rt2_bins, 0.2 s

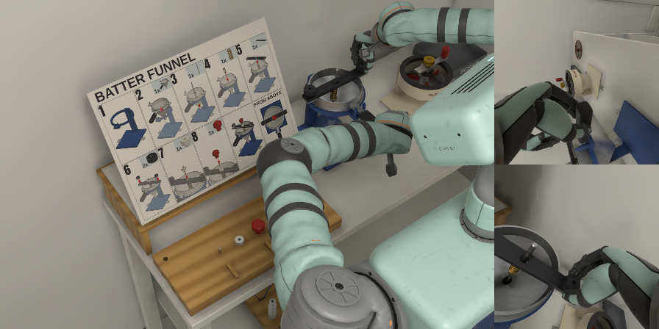R 596 -347 219, -1 1 -100, 97 -22 -1, 20, tips 11 23 104, 20 55 105, 6 56 105. L 443 -270 186, 71 0 -71, 0 100 0, 18, tips 12 -23 104, 17 -54 105, 4 -55 105. Base. Camera -239 542 1230, 55 -37 -75, -57 -82 -1

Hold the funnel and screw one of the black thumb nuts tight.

0 129 128 129 128 127 42 237 129 128 128 128 128 128 128 128 128 128 128 128 128 128 128 243 128 128 128 128 128 128 128 128 128 128 128 128
